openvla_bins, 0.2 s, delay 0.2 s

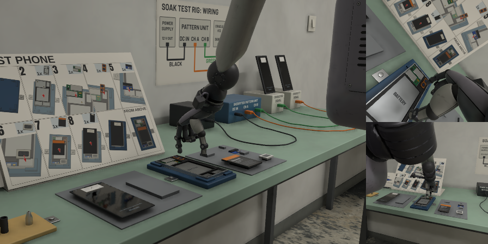R 20 68 959, 6 99 12, -72 -4 69, 43, tips 13 1 104, 13 78 106, 5 36 62, -8 34 55. Base. Camera 310, 2 -98 -21

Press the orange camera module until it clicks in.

127 134 129 128 128 128 138 128 128 128 128 128 128 128 128 128 128 128 128 128 128 128
